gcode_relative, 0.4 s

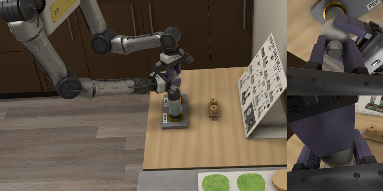R 473 152 982, 70 69 -18, 70 -72 0, 55. L 472 152 1021, 0 0 -100, -57 -82 0, 34. Base. Camera 998 -1519 2127, -31 76 -57, 95 30 -11

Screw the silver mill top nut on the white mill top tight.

T1 G91 G1 X0.0 Y0.0 Z0.0 A0.0 B0.0 C0.0 S44.6
T2 G91 G1 X0.0 Y0.0 Z0.0 A0.0 B0.0 C0.0 S1.6
